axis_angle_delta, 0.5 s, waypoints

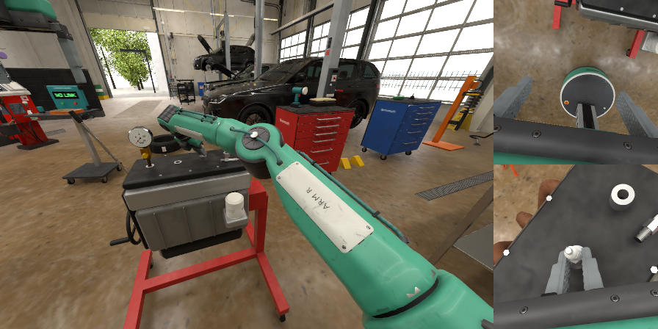R 846 -51 38, 40 -40 -82, -70 -71 0, 16. L 615 238 335, 0 0 -100, 0 -100 0, 110. Camera 143 -27 336, 84 -28 -47, -32 -95 0

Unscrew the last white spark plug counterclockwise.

right position: -0.2 -0.1 0.2; rotation: -0.01 0.01 1.00 14.7; gripper: 0.0
left position: 0.0 -0.1 0.0; rotation: 0.97 -0.02 -0.22 0.1
